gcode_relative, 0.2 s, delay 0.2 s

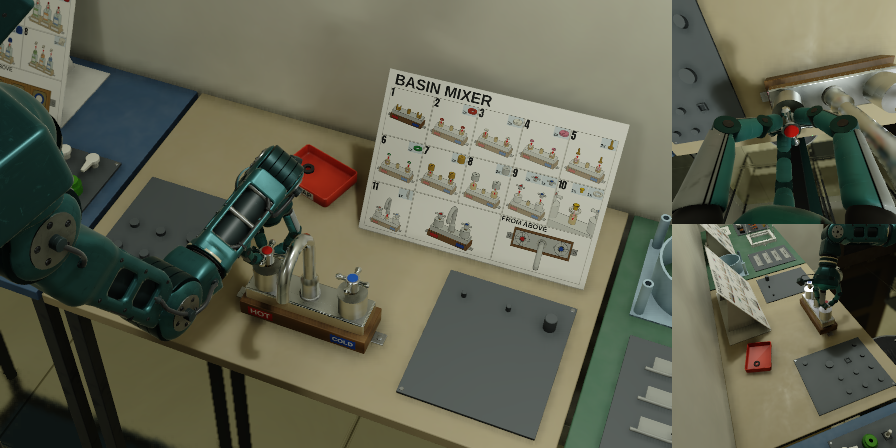R 548 62 134, 0 0 -100, -51 -86 0, 19, tips 0 -11 147, 19 11 152, -18 11 152. Base. Camera -328 -642 1383, 58 37 -73, 54 -84 0

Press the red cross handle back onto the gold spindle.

G91 G1 X0.7 Y0.6 Z3.6 A0.0 B0.0 C0.0 S24.5
